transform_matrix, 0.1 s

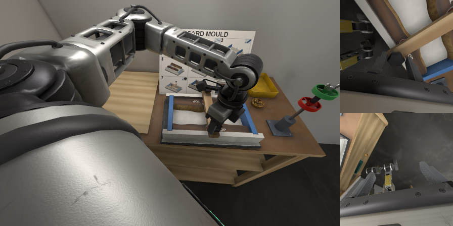R 371 -282 262, 0 0 -100, 0 -100 0, 110. L 372 112 114, 0 0 -100, 100 -7 0, 47. Base. Head 45 52. Camera 93 53 486, 43 44 -79, 71 -70 0
right matrix: 1.000 -0.001 0.000 0.371 -0.001 -1.000 0.000 -0.282 0.000 0.000 -1.000 0.262; gripper: 0.110
left matrix: 0.066 0.998 -0.002 0.372 0.998 -0.066 -0.001 0.112 -0.001 -0.002 -1.000 0.114; gripper: 0.047
base: 0.000 0.000 0.000
head: 0.791 0.905

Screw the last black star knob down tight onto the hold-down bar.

left matrix: 0.062 0.998 -0.004 0.372 0.998 -0.062 0.000 0.112 0.000 -0.004 -1.000 0.114; gripper: 0.048
